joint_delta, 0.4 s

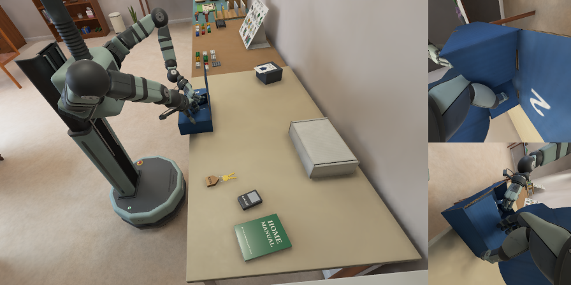R joints 138 36 27 124 4 -6 -106, 453 -106 876, 37 0 -93, 1 100 0, 60, tips 13 2 105, 18 73 106, 3 77 105, -11 77 102. L joints 118 25 9 127 -41 35 -149, 487 108 811, 81 4 -59, -4 100 2, 0, tips 14 -35 104, 18 -45 106, 4 -43 104, -10 -42 100. Torso joints 639. Base. Camera 549 -844 1462, -2 69 -72, 99 -7 -9

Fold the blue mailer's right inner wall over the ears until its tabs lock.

R396509494497440634371499t500501499i500504499m500499500r500500500 L518493498498524486534500t505470483i498520490m500511494r500503498 B500500500
